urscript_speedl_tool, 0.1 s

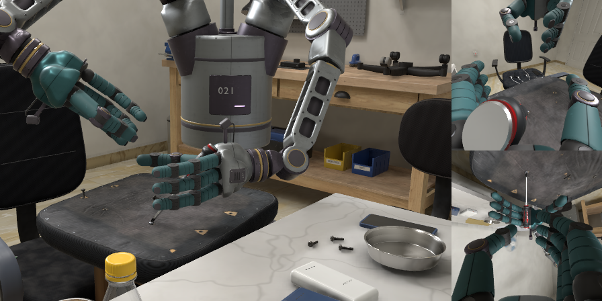R -225 260 1223, 77 63 12, -15 0 99, 50, tips 0 -40 232, 37 38 235, 0 38 235, -37 38 235. L -162 369 1230, -96 0 -29, -29 0 96, 202, tips 0 120 232, 37 -117 235, 0 -117 234, -37 -116 234. Camera 461, 0 25 97, 100 -1 0

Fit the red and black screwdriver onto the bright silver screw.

speedl(in_tool([0.001, 0.003, 0.052, 0.00, 0.00, 0.00]), a=5) # right
rq_move(199) # right
set_thumb([0.000, 0.026, -0.010]) # right
set_index([0.000, -0.019, -0.003]) # right
set_middle([0.000, -0.012, -0.005]) # right
set_ring([0.000, -0.018, -0.004]) # right
speedl(in_tool([0.000, 0.000, 0.000, 0.00, 0.00, 0.00]), a=5) # left
rq_move(0) # left
set_thumb([0.000, 0.000, 0.000]) # left
set_index([0.000, 0.000, 0.000]) # left
set_middle([0.000, 0.000, 0.000]) # left
set_ring([0.000, 0.000, 0.000]) # left
